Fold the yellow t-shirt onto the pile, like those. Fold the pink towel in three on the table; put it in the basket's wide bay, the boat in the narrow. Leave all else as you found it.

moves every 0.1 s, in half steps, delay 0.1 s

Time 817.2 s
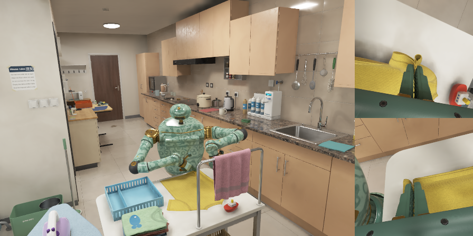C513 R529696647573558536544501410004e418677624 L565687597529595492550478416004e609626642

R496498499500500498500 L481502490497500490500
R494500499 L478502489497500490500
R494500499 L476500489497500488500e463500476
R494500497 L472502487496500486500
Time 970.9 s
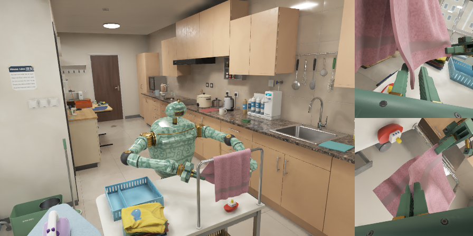C513 R534661549593521470536455581003e414643590 L575669558430504429429491569020e594643663

L500498504500500500492
L499498506500500500488
L499496506
L499496506500500500495
L499496506
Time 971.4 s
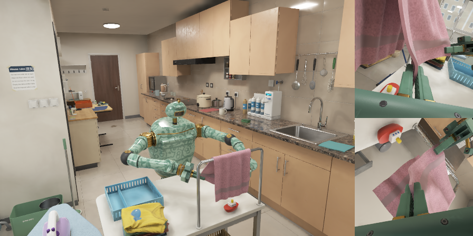C513 R534661549593521470536455581003e414643590 L575669558430504429429490569006e595643663

hold
hold
hold
L499498502
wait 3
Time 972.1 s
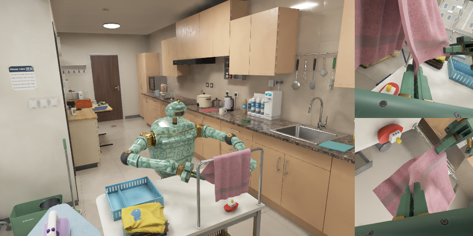C513 R534661549593521470536455581003e414643590 L575669559430504429429490569003e596642664

hold
R496498507507502499500 L496492512508492506500e522474523
R494494512513504500500 L493484521518484514500
R493490514516506499500 L492480529523482516500
R494488515514506498500 L490478528523482516500
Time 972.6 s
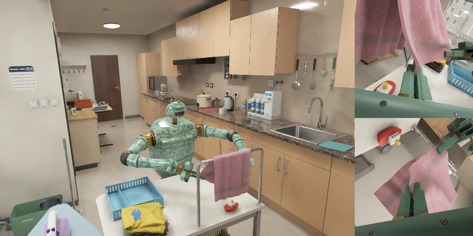C513 R533660551593523470538450578003e414644590 L574667562436505424424480563003e600638669

R493486514514504498500 L489476526525480517500
R492484516516504499500 L488472528525480517500
R492480516516506499500 L488470528525480517500
R491478518516506499500 L488470528525480517500
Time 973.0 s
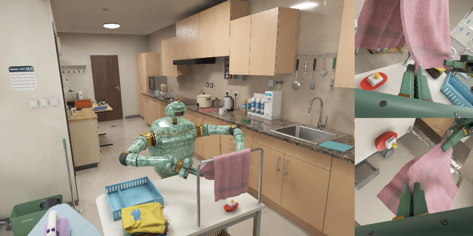C513 R532657554592526470540441570003e412644590 L572662567446512416420461546003e607630679

R491476518518504500500 L488468528525480517500
R493472519519504498500 L488464528526480520500
R493470519519506498500 L487462529525480522500
R490470520520508497500 L485460528524482524500
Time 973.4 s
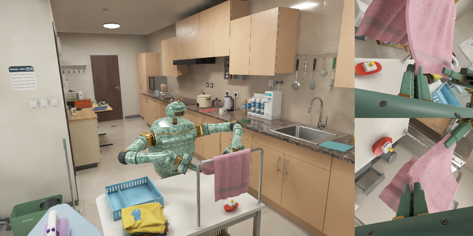C513 R530652557591529470542432560003e410642591 L570655573457521412422443524003e611623688

R489464521522508496500 L487456529523484525500
R488456523525508495500 L484450530519484528500e506484528
R487448525528510494500 L483446532518486530500e509494527
R489444526528510494500e497488501 L484442530517486532500e505484525
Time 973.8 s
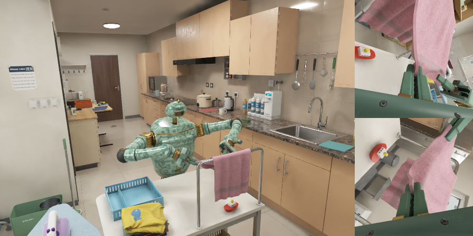C513 R528644562590531470543421545003e408640591 L567645579464527411432426505003e612619694

R489438526528510494500e497480501 L483440529518486530500
R488434523528510494500 L483434527518484530500
R488430523528510494500 L486430527517484532500
R490430520526510493500 L490430524517486532500
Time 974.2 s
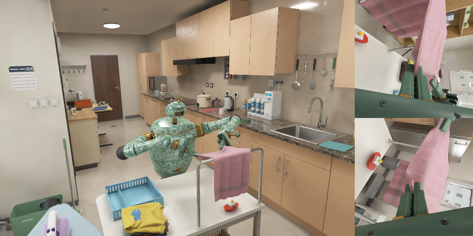C513 R525631567589534470541412524003e408635592 L564631585467532411451414487003e612613699

R493430514524508492500 L491430518514488530500
R494428512524508488500 L491426513509490530500
R494426511523506485500 L494426511505492530500
R495422509521506482500 L496422512499494529500e494482512
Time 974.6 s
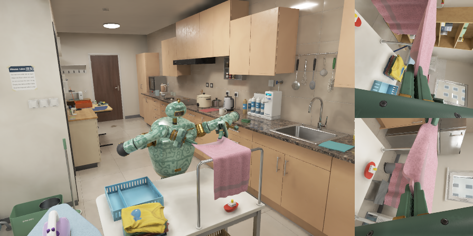C513 R524616570590533471535407505003e409629592 L562616589468532411473407476003e610606702

R495420509520506479500 L496420512496494529500e493480514
R495418509520506479500 L494418511496494529500e493482510
R495416509520506479500 L495416509496496529500e492482507
R496416507519506481500 L496416507497496528500
